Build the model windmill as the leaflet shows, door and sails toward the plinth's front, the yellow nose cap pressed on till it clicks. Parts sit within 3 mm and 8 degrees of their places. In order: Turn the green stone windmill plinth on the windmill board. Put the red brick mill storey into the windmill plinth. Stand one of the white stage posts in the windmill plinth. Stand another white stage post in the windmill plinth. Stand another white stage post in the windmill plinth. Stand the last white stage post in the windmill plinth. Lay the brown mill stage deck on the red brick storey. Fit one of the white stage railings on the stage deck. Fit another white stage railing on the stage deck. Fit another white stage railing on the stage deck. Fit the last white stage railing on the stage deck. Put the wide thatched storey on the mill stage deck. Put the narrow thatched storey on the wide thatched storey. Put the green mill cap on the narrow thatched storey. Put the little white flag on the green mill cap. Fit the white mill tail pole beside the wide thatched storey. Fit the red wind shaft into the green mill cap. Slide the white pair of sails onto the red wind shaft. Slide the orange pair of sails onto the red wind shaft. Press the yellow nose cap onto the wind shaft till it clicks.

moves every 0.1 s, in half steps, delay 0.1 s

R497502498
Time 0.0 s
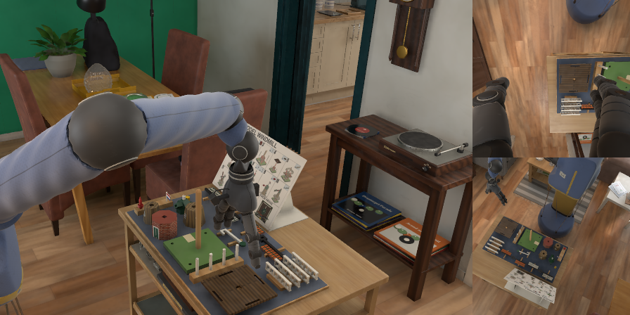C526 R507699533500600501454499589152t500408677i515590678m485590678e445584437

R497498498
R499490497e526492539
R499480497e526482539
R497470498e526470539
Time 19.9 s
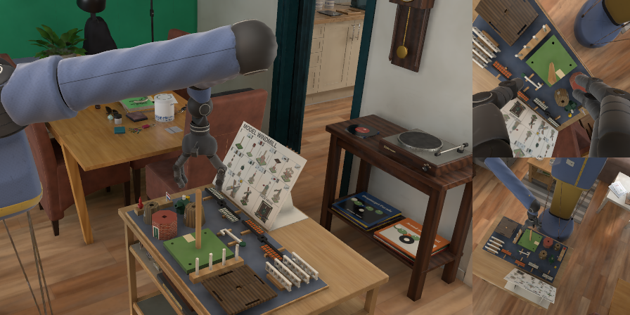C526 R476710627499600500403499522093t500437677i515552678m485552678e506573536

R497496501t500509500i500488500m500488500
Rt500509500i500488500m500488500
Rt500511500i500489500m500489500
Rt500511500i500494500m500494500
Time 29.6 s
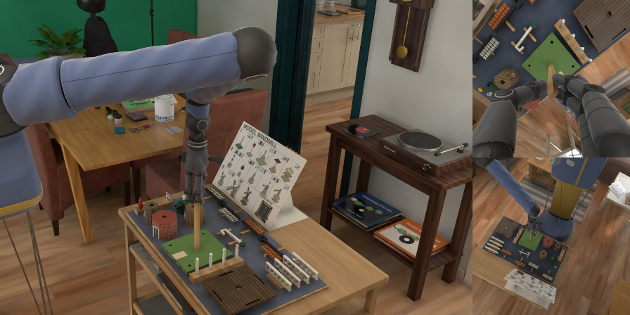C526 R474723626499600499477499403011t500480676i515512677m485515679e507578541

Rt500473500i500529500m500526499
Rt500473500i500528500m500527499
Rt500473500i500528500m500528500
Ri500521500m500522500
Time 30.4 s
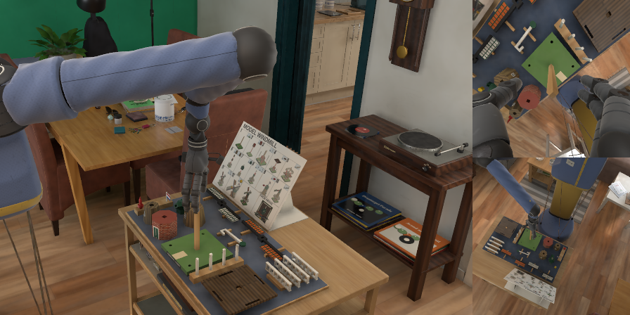C526 R474723626499600499477499403110t500433677i515565678m485565678e507578541

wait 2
R497490501
R499480502
R501466503
R498454503
R493448503502502501500e495472485
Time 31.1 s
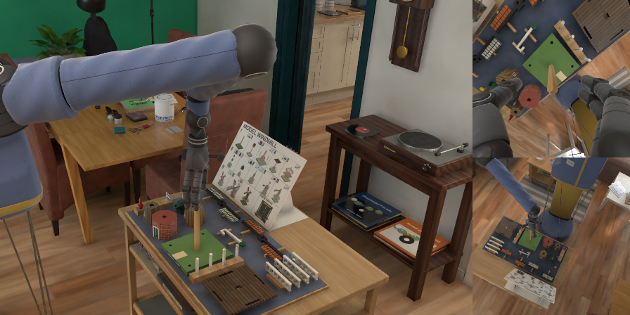C526 R475719626499600499477499403110t500433677i515565678m485565678e507576540

R491450504503506499500e496470479
R484470507507516500500
R474500512514528504500
R463532519519540507500
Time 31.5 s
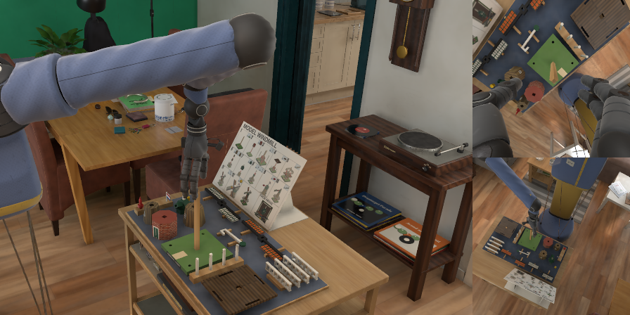C526 R473710627499600503472502404110t500433677i515565678m485565678e506571536

R455556524524550510500
R450572526528556512500e519594458
R447574526530556516500e516602451
R444574527531556519500e512612449
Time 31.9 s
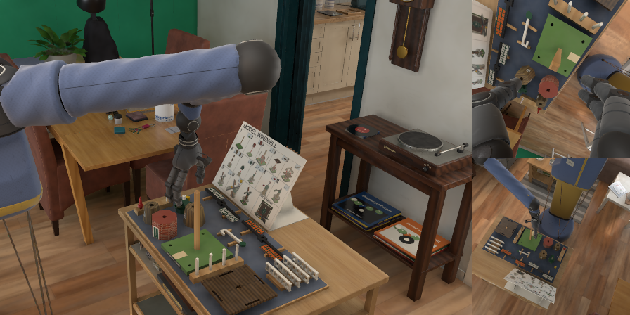C526 R465721632496598519440513421110t500433677i515565678m485565678e509586530

R444576527529556522500e508616449
R447576526528554526500e499622443
R447576526529552529500e493628438
R448576527527548528500e488628442
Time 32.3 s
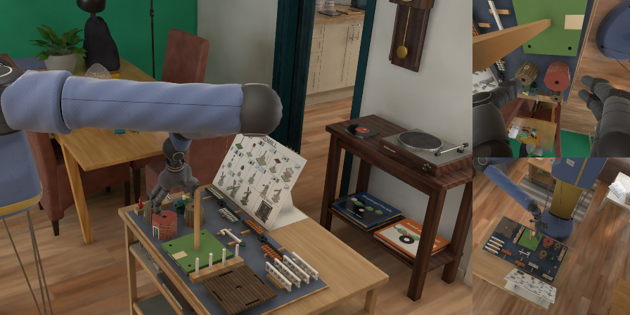C526 R454737639493592539412513455110t500433677i515565678m485565678e511608522

R454572530524542526500e484618457
R465564528518530520500e484594472
R480548525512514512500
R491528518505504503500
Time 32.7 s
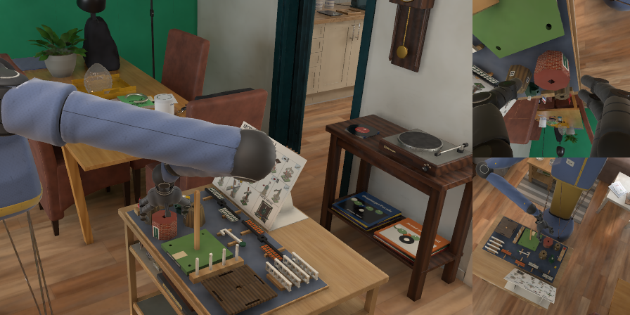C526 R445752645492583555401500485110t500433677i515565678m485565678e508631517

R497512510
hold
hold
hold
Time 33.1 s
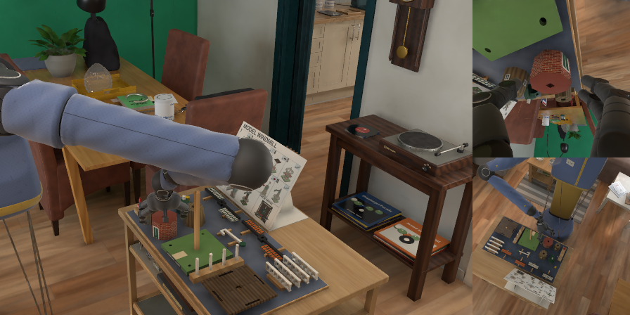C526 R444756648492582557401499487110t500433677i515565678m485565678e508635517

R497506505
R498516511
R497522517
R496526519
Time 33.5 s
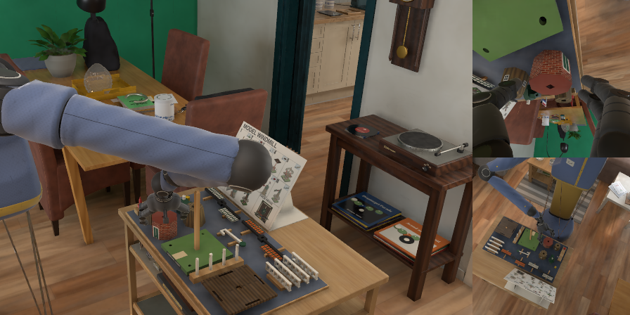C526 R444758649492582557401499487110t500433677i515565678m485565678e507637518

R496526519
R497522517503502499500
R496514511e497510510
R494510506e499504509
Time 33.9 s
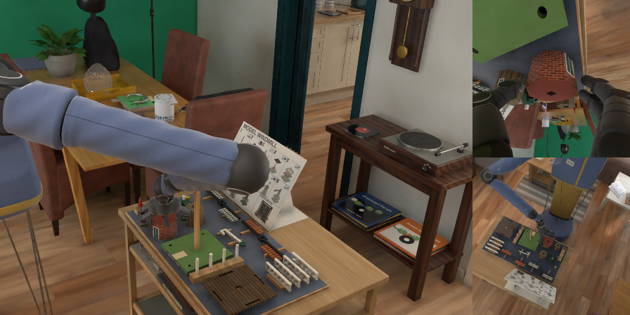C526 R444764653492582557401499487110t500433677i515565678m485565678e506641522

Re500502500
R497500501
hold
hold
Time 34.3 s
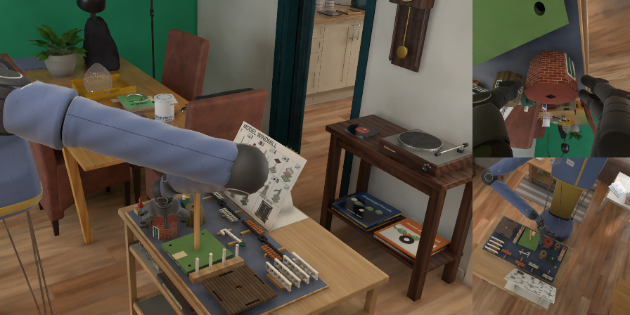C526 R444765654492581558401499488110t500433677i515565678m485565678e506642524

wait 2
Rt500509500i500495500m500495500
hold
Rt500507500i500495500m500495500
Rt500501500i500495500m500495500
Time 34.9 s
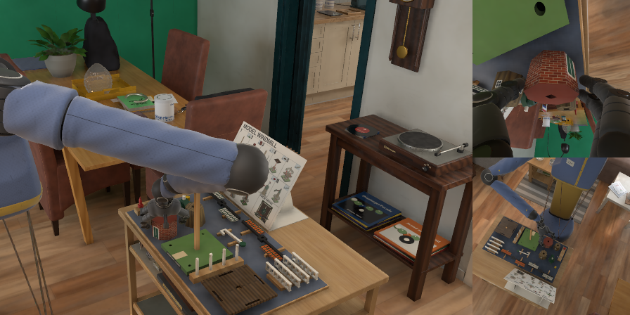C526 R444765653492581558401499488101t500439677i515562678m485562678e506642524

Rt500499500i500495500m500495500
Ri500495500m500495500
Rt500502500i500495500m500495500
Rt500503500i500495500m500495500
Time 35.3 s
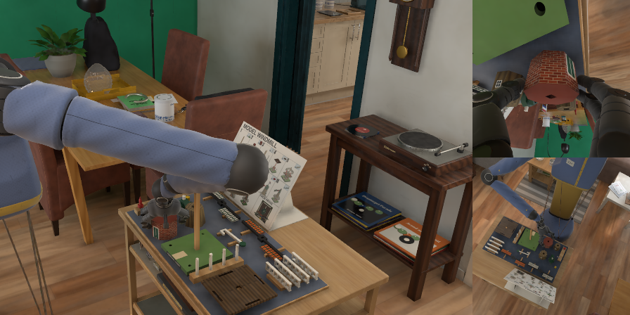C526 R444765653492581558401499488094t500440677i515556678m485556678e506642524

Rt500504500i500495500m500495500
Rt500503500i500499500m500495500
Rt500503500i500501500m500495500
Rt500503500m500500501
Rt500506500i500495500m500495500
Rt500513499i500489499m500490499
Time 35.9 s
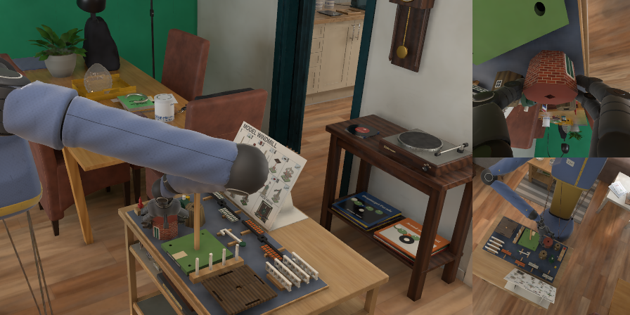C526 R444765653492581558401499488086t500445677i515553678m485552678e506642524

Rt500518498i500484499m500484498
hold
R497488501t500519498i500484499m500483499
R497470501
R502442497
R508414491498504499500m500484498e513444478
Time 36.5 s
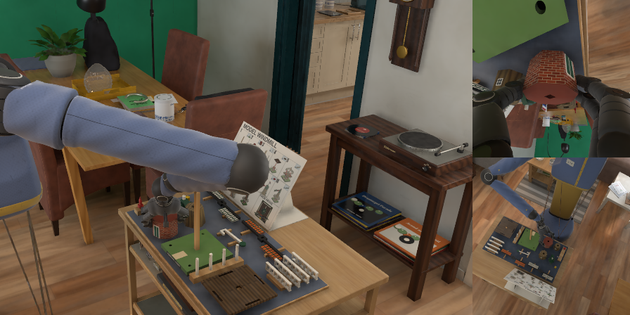C526 R444763653492581558401499488082t500446677i515551678m485551678e506641523

R516392482498508499500e515426467
R523380474500512500500e511420455
R528374470500514500500e509416447
R530374469500514500500e503414448
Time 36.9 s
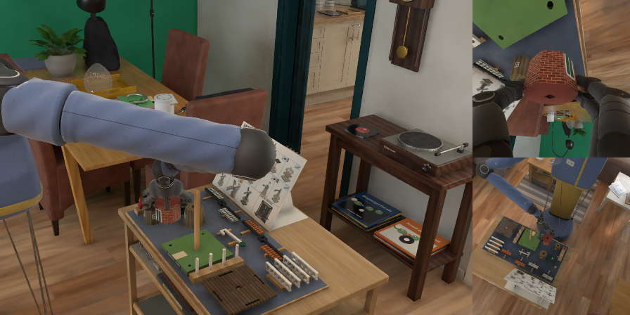C526 R448742650495581558400499493082t500446677i515551678m485550678e509627516

R530374469497514501500e503414448
R530374469497514501500e498412450
R535380465498516499500
R542390458500516500500e488426427
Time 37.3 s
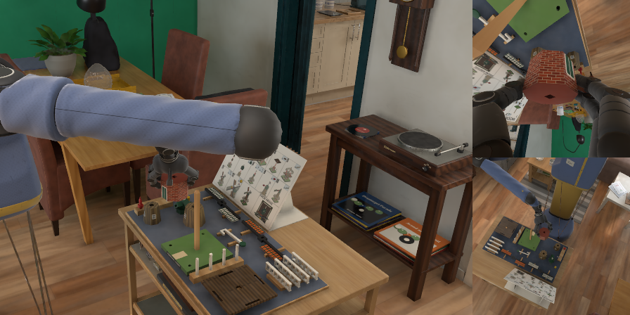C526 R455716643501582558400498504082t500446677i515551678m485550678e510609505

R554410446500514500500e480444406
R567436431498514499500e472468387
R565466434500512500500e469486393
R548494452500508500500e477504423
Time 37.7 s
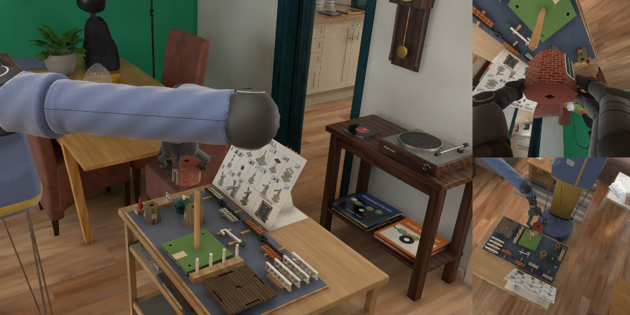C526 R467697631507582557401499515082t500446677i515551678m485550678e506597487

R525514473e486516457
R509518494498502499500
R497518501
hold
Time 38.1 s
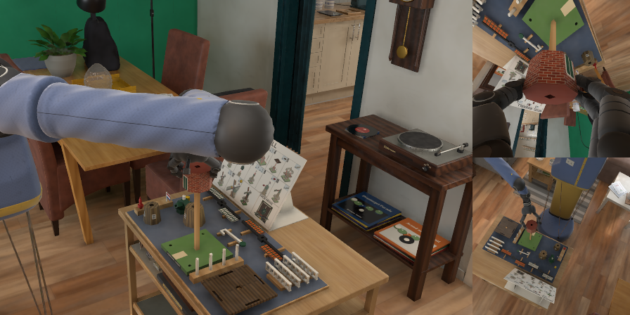C526 R474699624509582557402498518082t500446677i515551678m485550678e503598477

hold
R497494498
hold
hold
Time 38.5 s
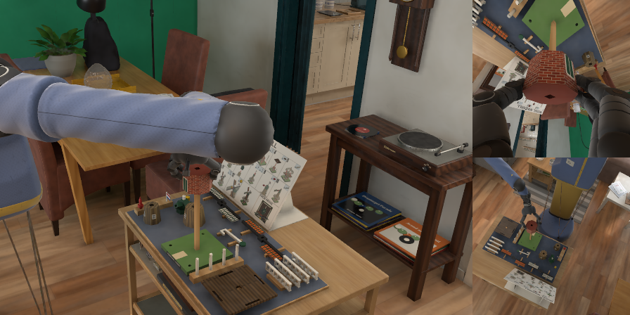C526 R474700624509582557402499518082t500446677i515551678m485550678e503598477

R496500502
R496504502
R496508502
R496512502
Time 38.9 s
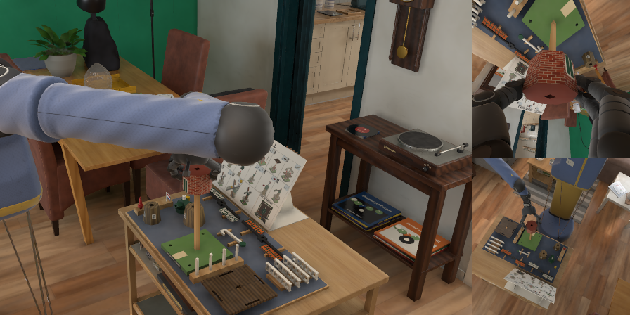C526 R474701624509582557402499518082t500446677i515551678m485550678e503599477

R495516501
R496520500
R497532501
R496548500
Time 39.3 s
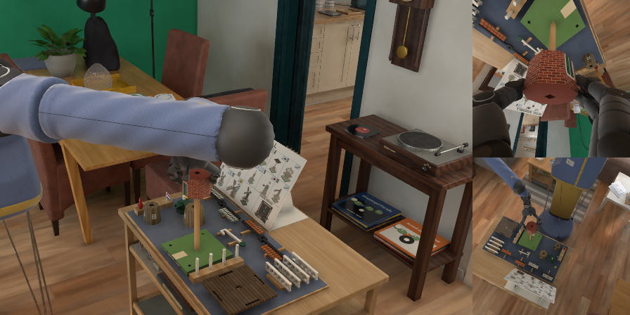C526 R474705624510582557402499518082t500446677i515551678m485550678e503601478

R495564501e502534501
R496574500
R495576501
R495578501
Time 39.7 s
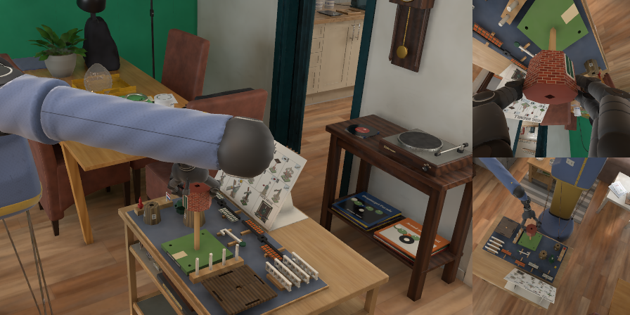C526 R474718624510582557402499518082t500446677i515550678m485550678e504608480

R493576500500500500500e499546506
R493578500e499544509
R495576501e498544508
R495576501e497546505
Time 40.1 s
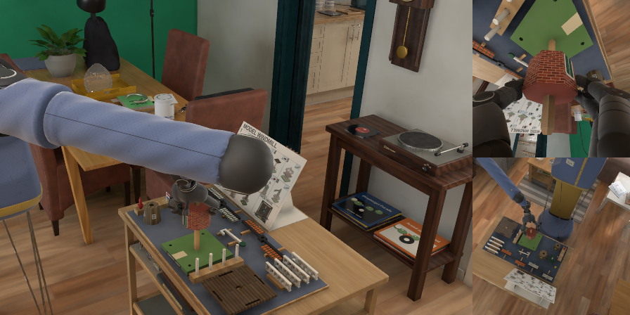C526 R474736624510582556402499519082t500445677i515550678m485550678e504619483

R495576501e496548507
R495574501e496546511
R495560501
R495544501
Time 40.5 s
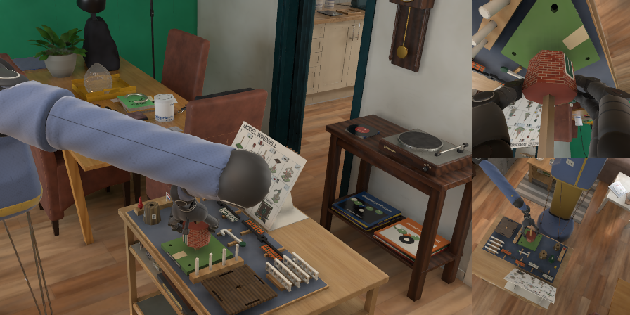C526 R474753624510582556402499519082t500445676i515550678m485549678e504628486

R495526501
R495512501
R495504501
hold
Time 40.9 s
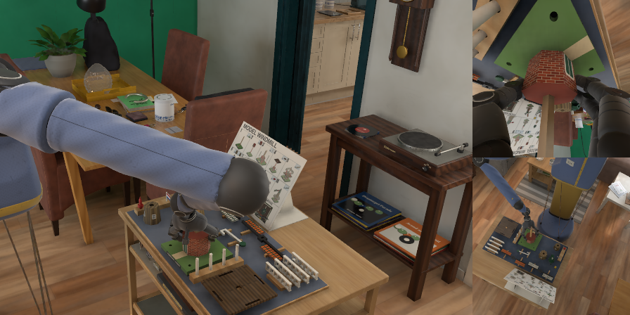C526 R474760624510582556402499519082t500445676i515549678m485549678e503633487

hold
Rt500516499i500490499m500489499
Rt500505500i500497500m500496500
Rt500499500i500501500m500501500
Rt500498500i500502500m500502500
R496498502t500498500i500504500m500504500
Rt500497500i500505500m500505500
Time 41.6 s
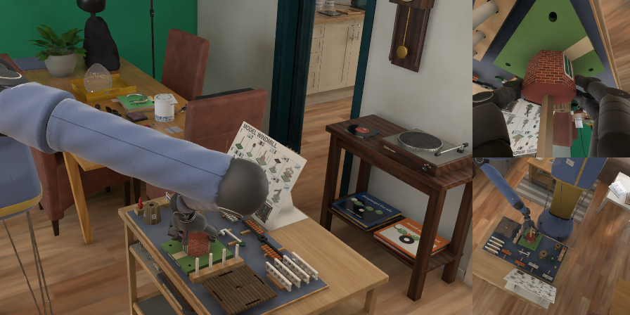C526 R473761624510582557402499519087t500441676i515551678m485551678e503633487

Rt500492500i500510500m500510500
Rt500492500m500509500
Rt500497500
Rt500502500
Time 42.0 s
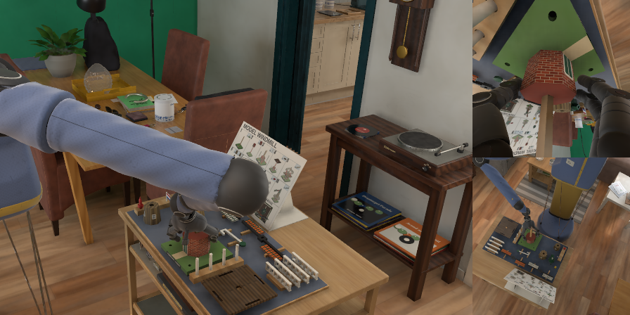C526 R473761624510582557402499519103t500434676i515560678m485560678e503633488

R498496499
R499490495i500501500
R497482489
R494466480
R493454470e493470458
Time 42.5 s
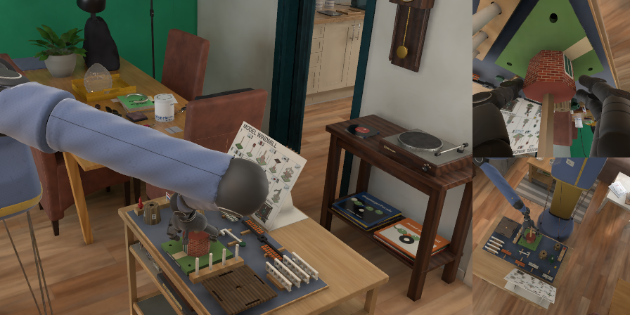C526 R474760623510582557402499519102t500437676i515561678m485561678e503632486

R493448465e491464453
R491450469
R491462476
R497476486
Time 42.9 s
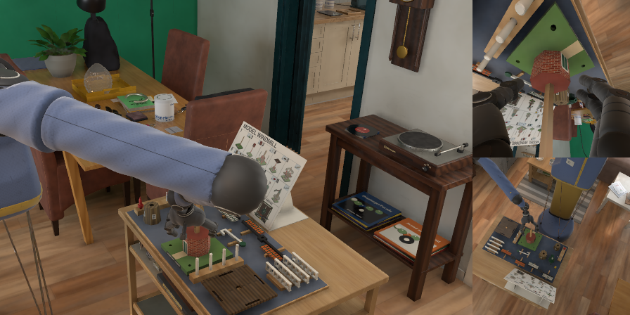C526 R472749616510582557402499519102t500437676i515561678m485561678e501626477

R496490495500500500500
hold
hold
hold
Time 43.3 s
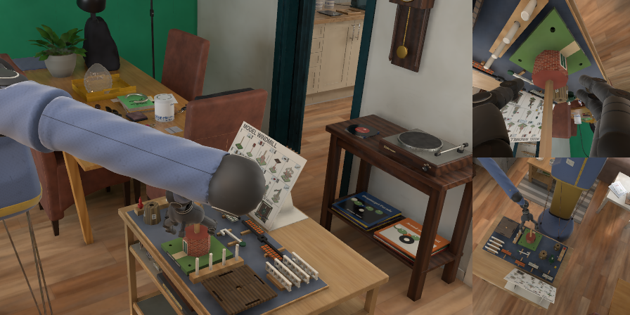C526 R472746614510582557402499519102t500437676i515561678m485561678e501624474

hold
hold
R499496495498504503500t500508500i500492500m500491500
R502496489492510509500t500512500i500488500m500488500
R505494480485520517500i500488500m500488500
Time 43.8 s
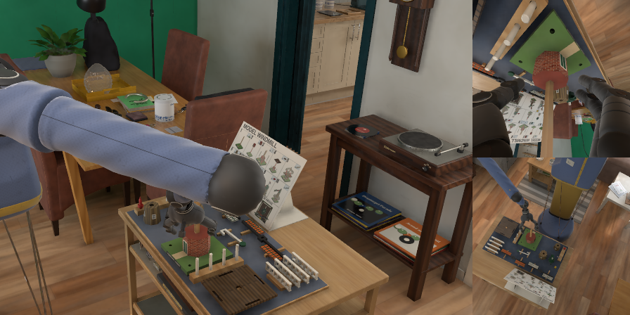C526 R472746613510583556402497521095t500440677i515558678m485558678e500624474

R509492473479528523500t500507500i500488500m500488500
R511490467475534527500t500504500i500488500m500488500e515462530
R511490462472536527500t500508500i500488500m500488500e515460537
R510490460468540525500t500511500i500488500m500488500
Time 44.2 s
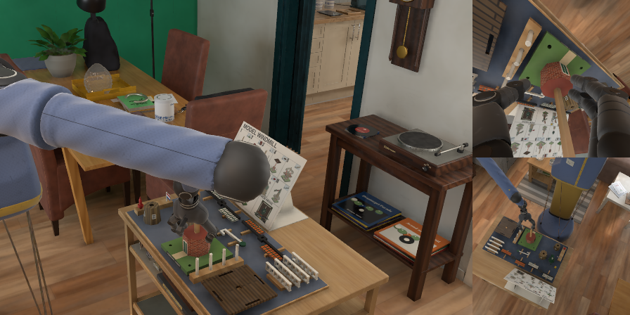C526 R474746606504591541411485542071t500450676i515543678m485543678e502619478

R510492460468542523500t500512500i500488500m500488500
R511492462464542521500t500512500i500488500m500488500
R511492462465540519500t500512500i500494500m500494500
R512498465467538515500t500512500i500495500m500495500e514480550
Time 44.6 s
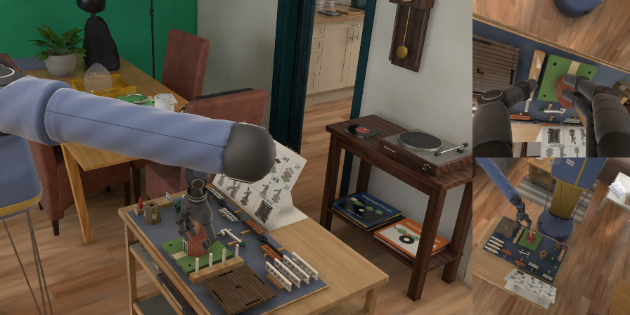C526 R477745597497598520430484570043t500464677i515529678m485529678e506613486

R508508467470534510500t500502499i500497499
R503520483481522505500t500510497i500489497m500489497
R499530495t500503499i500498499m500498499
R498522499t500513497i500493498m500493498
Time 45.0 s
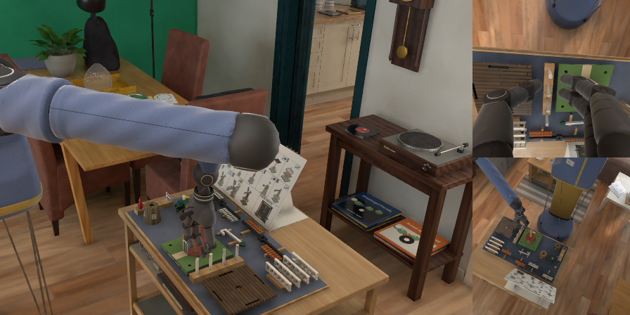C526 R478748591493600505447492584026t500474675i515523677m485522677e508611494

R497506501497500501500t500499502i500503502m500503502
Rt500502500i500497500m500497500
Rt500494503i500504502m500504502
R497498501t500497501
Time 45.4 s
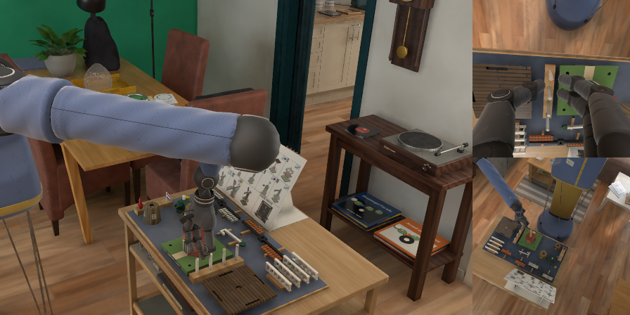C526 R479751591492600504447493585021t500477675i515522677m485521677e508613497

R497510501t500497501i500503501m500503501
R497522501
R498532503
R498532503e500518507
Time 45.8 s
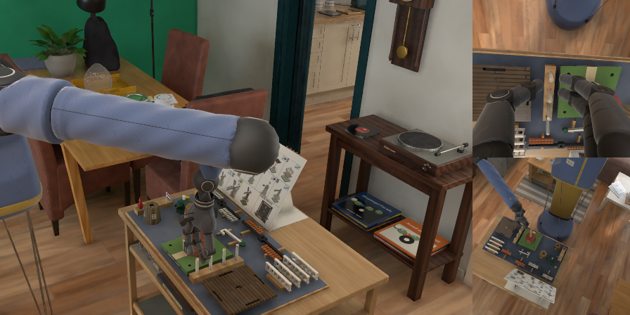C526 R479754592492600503447493585027t500474677i515524678m485524678e508614497

R496526502e501510505
R496516500
R496506500
hold
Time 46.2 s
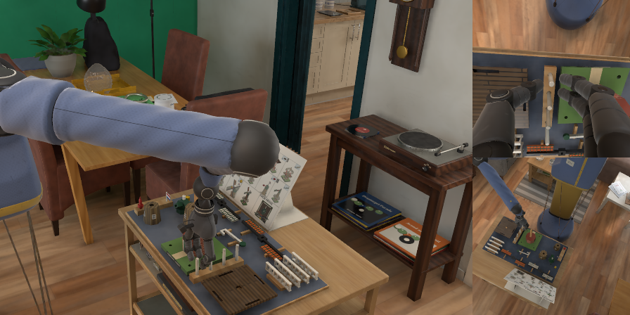C526 R478760592492600503447493585027t500474677i515524678m485524678e508617500

hold
Rt500504500i500496500m500495500
Rt500505500i500495500
Rt500505500i500495500m500494500
Rt500505500i500495500m500494500
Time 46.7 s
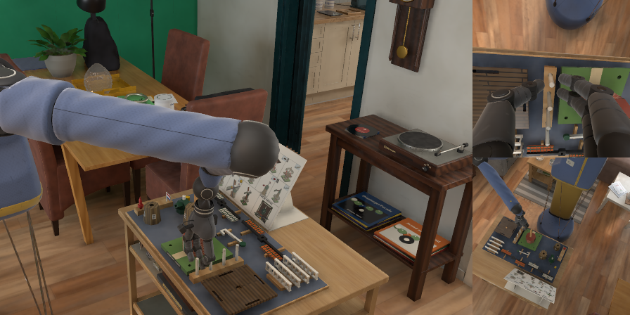C526 R478760592492600504447493585022t500477677i515522678m485521678e508617500

Rt500505500i500495500m500494500
Rt500505500i500495500m500494500
Rt500505500i500495500m500494500
Rt500505500i500495500m500494500
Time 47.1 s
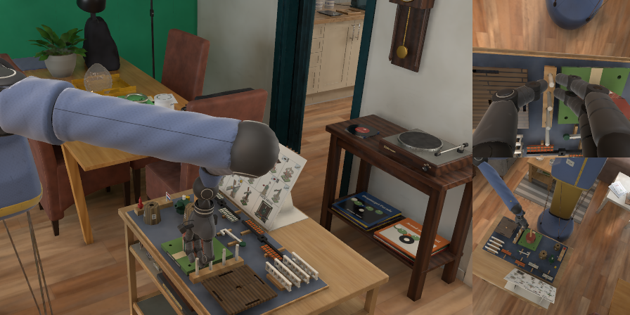C526 R478760592492600504447493585011t500482677i515517678m485515678e508617500

Rt500505500i500495500m500494500
Rt500505500i500494500
Rt500502499i500498499m500498499
Rt500504497i500496497m500498498
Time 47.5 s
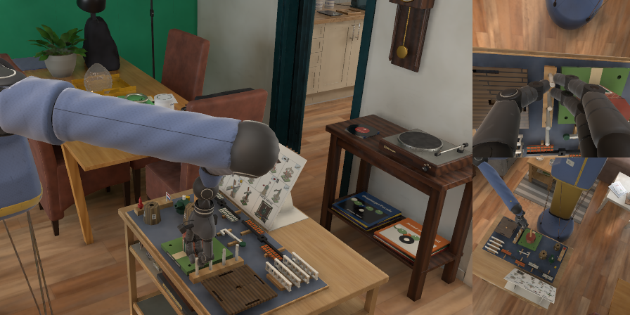C526 R478760592492600504447493585000t500487677i515513679m485508679e508617500

Rt500506496i500493496m500496497
hold
R497496501
R497488501
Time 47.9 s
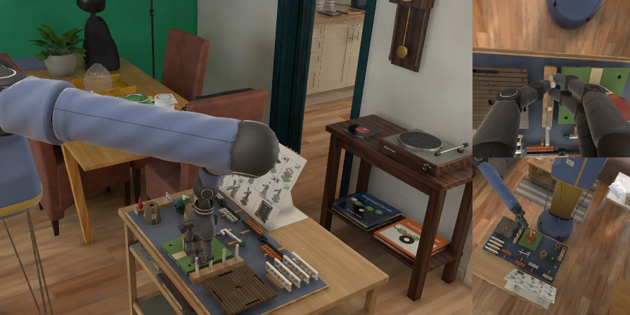C526 R478760592492600504447493585000t500489675i515512678m485505676e508617500

R497476501
R497458501
R493444503
R478438517
